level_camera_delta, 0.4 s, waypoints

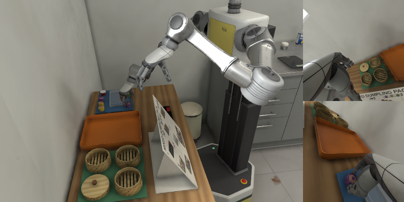R -216 881 1339, -1 100 -1, -71 -2 -70, 18, tips 15 26 134, 17 75 135, 7 47 78, -11 43 70. L -15 439 813, 0 100 0, 92 0 38, 104, tips 9 10 133, 25 -112 135, 7 -113 135, -11 -113 131. Base. Camera 1769, -3 55 84, 100 6 0

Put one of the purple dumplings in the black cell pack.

R501477499500500500485t500511498i501490498m500500496r500500496 L500500500500500500500 B500500500
